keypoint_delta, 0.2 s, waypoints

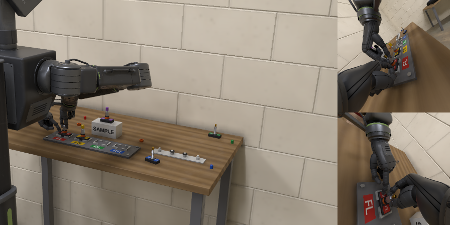R -403 650 1717, 0 100 0, -35 0 94, 0, tips 5 32 105, 21 46 106, 5 38 58, -8 35 52, -18 34 47. L -477 690 1732, 23 97 1, -97 23 -6, 0, tips 28 -66 79, 24 -92 102, 4 -34 54, -8 -32 50, -18 -32 46. Base. Camera 1567, 2 31 95, 100 -5 0

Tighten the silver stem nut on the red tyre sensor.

R500500500501501500501501500t511508498i497491496m500500499r500500500l500500499 L501503500496500501496500501t500499500i500508502m500500500r500500500l500500500 B500500500
